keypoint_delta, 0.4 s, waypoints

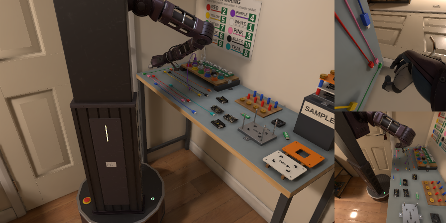R -72 586 1443, -26 63 73, -94 -1 -33, 12, tips 14 22 90, 14 57 92, 6 36 62, -8 33 55, -18 33 50. Base. Camera 1446, 0 53 85, 100 -1 0

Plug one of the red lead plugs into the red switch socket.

R495528500492504495501505497t500501500i500500500m500500499r500500500l500500499 B500500500
